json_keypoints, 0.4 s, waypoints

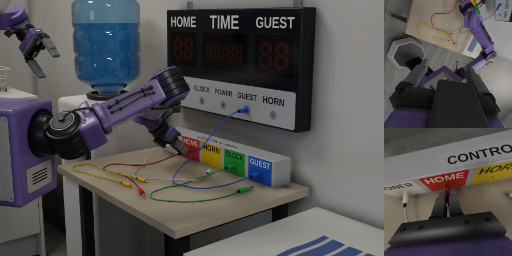R 632 -355 846, 59 -41 -69, -57 -82 0, 12. L 464 60 1150, -22 -67 -71, -19 -69 70, 94. Camera -1030 -910 1305, 93 29 -21, 30 -95 0
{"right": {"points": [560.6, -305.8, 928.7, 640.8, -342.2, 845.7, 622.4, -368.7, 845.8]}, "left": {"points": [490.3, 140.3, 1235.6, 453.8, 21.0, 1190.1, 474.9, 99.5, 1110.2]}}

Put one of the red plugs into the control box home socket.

{"right": {"points": [581.3, -320.5, 924.2, 660.9, -364.2, 845.1, 649.5, -380.6, 845.2]}, "left": {"points": [490.3, 140.2, 1235.6, 453.7, 20.9, 1190.1, 474.9, 99.3, 1110.2]}}
